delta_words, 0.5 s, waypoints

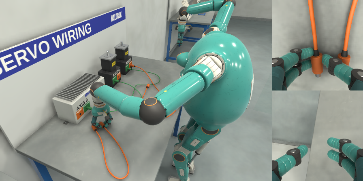R 353 505 1428, 0 100 0, -18 0 -98, 32, tips 0 -25 146, 12 24 147, -12 24 146. L -178 682 672, -4 100 6, -86 0 -52, 12, tips 0 14 145, 12 -14 145, -12 -15 147. Base. Camera 699, 0 57 82, 100 0 0

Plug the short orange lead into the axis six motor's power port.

R right 0 close 1t500500500i500500500m500501500 L right 1 up 19 close 12t500485494i500510497m500514495
